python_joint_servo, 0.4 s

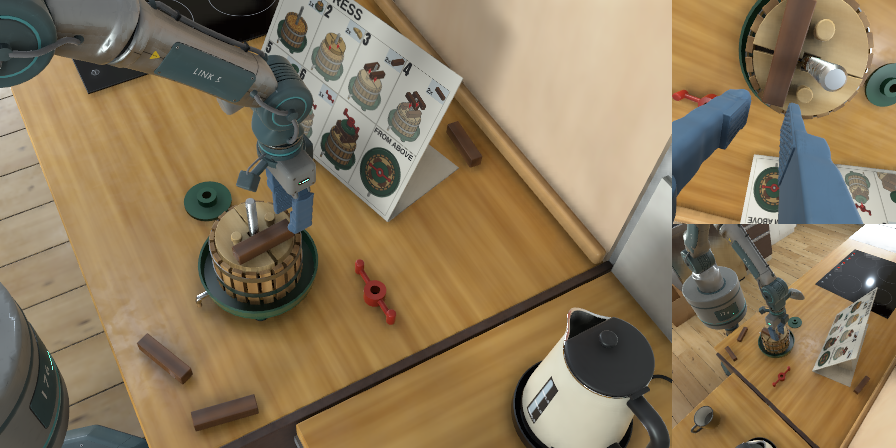R joints -14 35 100 0 45 -6, 578 136 177, 0 0 -100, -35 94 0, 33. Torso joints 330. Base. Camera 474 -598 1166, 14 56 -81, 97 -24 1
arm.servo_j([-0.243, 0.617, 1.738, 0.001, 0.784, -0.112])
arm.gripper.move(0.033)
torso.move(0.330)
base.move(0.000, 0.000, 0.000)

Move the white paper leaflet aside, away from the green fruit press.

arm.servo_j([-0.243, 0.529, 1.691, 0.001, 0.922, -0.112])
